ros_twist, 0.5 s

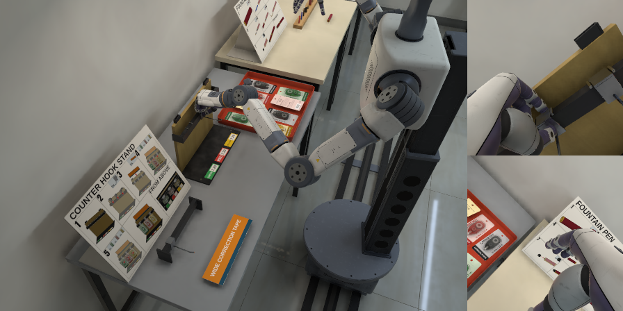R 346 -519 358, 0 0 -100, 100 0 0, 96, tips 15 -12 123, 21 106 124, 4 106 125, -13 107 122, -28 104 102. L 689 45 211, 41 -6 -91, -89 21 -41, 5, tips 14 -34 123, 15 -63 126, 7 -45 62, -10 -43 56, -22 -42 51. Base. Camera 343 1162 1182, 14 -68 -72, -98 -19 0

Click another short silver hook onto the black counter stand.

right_twist: {linear: {x: 0.000, y: 0.000, z: 0.000}, angular: {x: 0.00, y: 0.00, z: 0.00}}
right_gripper: {position: 0.096}
right_thumb: {thumb_x: 0.000, thumb_y: 0.000, thumb_z: 0.000}
right_index: {index_x: 0.000, index_y: 0.000, index_z: 0.000}
right_middle: {middle_x: 0.000, middle_y: 0.000, middle_z: 0.000}
right_ring: {ring_x: 0.000, ring_y: 0.000, ring_z: 0.000}
right_little: {little_x: 0.000, little_y: 0.000, little_z: 0.000}
left_twist: {linear: {x: 0.000, y: 0.000, z: 0.026}, angular: {x: 0.00, y: 0.00, z: 0.00}}
left_gripper: {position: 0.000}
left_thumb: {thumb_x: -0.002, thumb_y: 0.006, thumb_z: 0.005}
left_index: {index_x: -0.004, index_y: -0.009, index_z: 0.007}
left_middle: {middle_x: 0.000, middle_y: 0.000, middle_z: 0.000}
left_ring: {ring_x: 0.000, ring_y: 0.000, ring_z: 0.000}
left_little: {little_x: 0.000, little_y: 0.000, little_z: 0.000}
cmd_vel: {linear: {x: 0.000, y: 0.000}, angular: {z: 0.000}}
